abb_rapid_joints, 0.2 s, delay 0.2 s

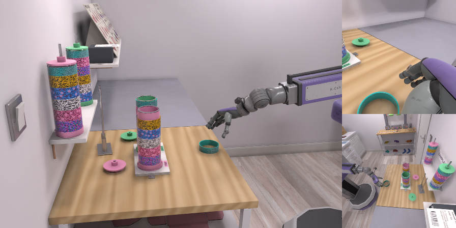R joints -1 82 22 -37 -44 97, 703 -54 83, 51 18 -84, 39 -92 4, 93, tips 15 -7 122, 21 101 120, 4 102 123, -13 102 120, -29 100 99. Torso joints 593. Base. Camera 1069 1163 611, -13 -93 -34, -99 14 0
MoveAbsJ [-0.8,81.7,21.8,-37.3,-44.1,97.1], vmax, fine, tool0;
g_MoveTo 93.1;
Set_thumb [15.2,-7.1,122.2];
Set_index [21.3,101.4,119.7];
Set_middle [4.0,101.8,123.4];
Set_ring [-12.7,102.3,119.9];
Set_little [-28.5,99.8,99.4];
Set_torso [593.0];
Set_base [0.0,0.0,0.0];

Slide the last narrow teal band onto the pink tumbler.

MoveAbsJ [-2.2,79.0,52.0,-40.1,-43.6,101.2], vmax, fine, tool0;
Set_thumb [15.2,-6.6,122.2];
Set_index [21.4,101.5,119.7];
Set_middle [4.1,102.0,123.3];
Set_little [-28.4,100.2,99.8];
Set_base [0.1,0.2,0.0];
